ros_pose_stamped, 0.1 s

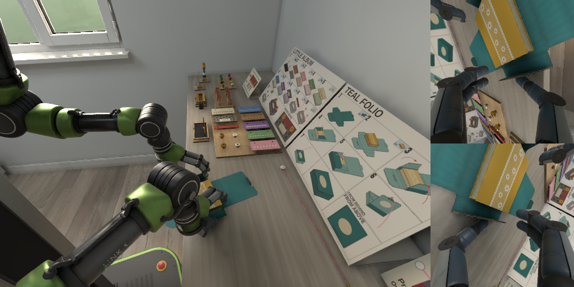R 393 -27 836, 59 38 -71, 51 49 70, 47, tips 0 -32 145, 12 32 146, -12 33 147. L 384 119 836, 63 -31 -71, -58 42 -70, 46, tips 0 32 145, 12 -31 146, -12 -31 146. Base. Camera 295 -342 1346, 24 74 -63, 94 -33 -3
right_pose: {position: {x: 0.3931, y: -0.0271, z: 0.8364}, orientation: {x: 0.385, y: 0.839, z: 0.323, w: 0.206}}
right_gripper: {position: 0.0474}
right_thumb: {thumb_x: 0.0000, thumb_y: -0.0323, thumb_z: 0.1450}
right_index: {index_x: 0.0115, index_y: 0.0316, index_z: 0.1464}
right_middle: {middle_x: -0.0115, middle_y: 0.0327, middle_z: 0.1471}
left_pose: {position: {x: 0.3837, y: 0.1190, z: 0.8363}, orientation: {x: -0.438, y: 0.814, z: -0.311, w: 0.221}}
left_gripper: {position: 0.0463}
left_thumb: {thumb_x: 0.0000, thumb_y: 0.0321, thumb_z: 0.1452}
left_index: {index_x: 0.0115, index_y: -0.0313, index_z: 0.1463}
left_middle: {middle_x: -0.0115, middle_y: -0.0313, middle_z: 0.1463}
base: {forward: 0.0000, left: 0.0000, turn_left: 0.000}

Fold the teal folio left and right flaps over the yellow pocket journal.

right_pose: {position: {x: 0.3933, y: -0.0238, z: 0.8352}, orientation: {x: 0.385, y: 0.839, z: 0.326, w: 0.204}}
right_gripper: {position: 0.0500}
right_thumb: {thumb_x: 0.0000, thumb_y: -0.0347, thumb_z: 0.1451}
right_index: {index_x: 0.0115, index_y: 0.0316, index_z: 0.1465}
right_middle: {middle_x: -0.0115, middle_y: 0.0326, middle_z: 0.1472}
left_pose: {position: {x: 0.3839, y: 0.1153, z: 0.8347}, orientation: {x: -0.438, y: 0.813, z: -0.315, w: 0.220}}
left_gripper: {position: 0.0513}
left_thumb: {thumb_x: 0.0000, thumb_y: 0.0366, thumb_z: 0.1461}
left_index: {index_x: 0.0115, index_y: -0.0316, index_z: 0.1464}
left_middle: {middle_x: -0.0115, middle_y: -0.0316, middle_z: 0.1464}
base: {forward: -0.0001, left: 0.0000, turn_left: 0.000}
